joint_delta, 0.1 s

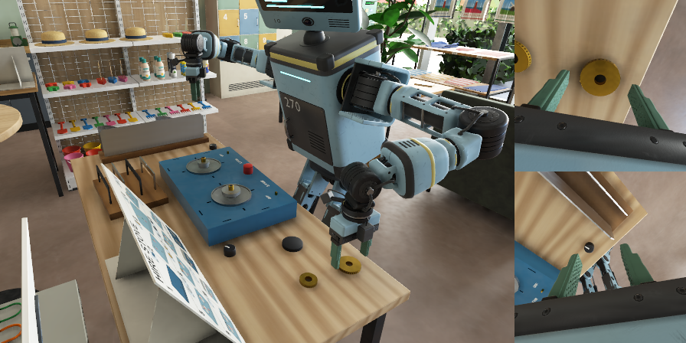R joints 118 84 -84 125 100 -102 76, 343 -402 215, 1 0 -100, -56 -83 -1, 54. L joints 122 95 -121 113 82 -76 -72, 325 517 31, -1 1 -100, -100 3 1, 83. Torso joints 475. Base. Camera 864 982 614, -45 -76 -46, -86 51 0

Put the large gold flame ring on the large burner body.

L485492489493493526503500 B500500500
